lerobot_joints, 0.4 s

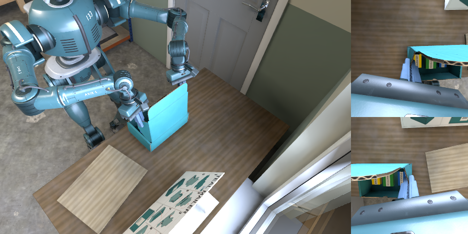R joints 94 21 -87 83 79 -84 50, 568 -57 182, 30 4 -95, 21 -98 2, 2. L joints 83 37 -72 89 73 -90 33, 572 180 180, 30 -6 -95, -26 -97 -3, 2. Torso joints 359. Base. Camera 997 -361 986, -37 43 -82, 71 70 5
{"right_j1.pos": 94.0, "right_j2.pos": 20.8, "right_j3.pos": -87.3, "right_j4.pos": 82.5, "right_j5.pos": 78.7, "right_j6.pos": -83.9, "right_j7.pos": 50.1, "right_grip.pos": 2, "left_j1.pos": 83.4, "left_j2.pos": 37.4, "left_j3.pos": -72.4, "left_j4.pos": 88.9, "left_j5.pos": 73.4, "left_j6.pos": -89.8, "left_j7.pos": 33.3, "left_grip.pos": 2, "t1.pos": 359.2, "forward.pos": 0.0, "left.pos": 0.0, "turn_left.pos": 0.0}

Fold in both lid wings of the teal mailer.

{"right_j1.pos": 93.6, "right_j2.pos": 18.7, "right_j3.pos": -87.9, "right_j4.pos": 85.0, "right_j5.pos": 73.7, "right_j6.pos": -85.7, "right_j7.pos": 70.6, "right_grip.pos": 0, "left_j1.pos": 82.0, "left_j2.pos": 36.8, "left_j3.pos": -72.2, "left_j4.pos": 93.9, "left_j5.pos": 67.6, "left_j6.pos": -90.6, "left_j7.pos": 54.2, "left_grip.pos": 0, "t1.pos": 359.3, "forward.pos": 0.2, "left.pos": 0.1, "turn_left.pos": 0.0}
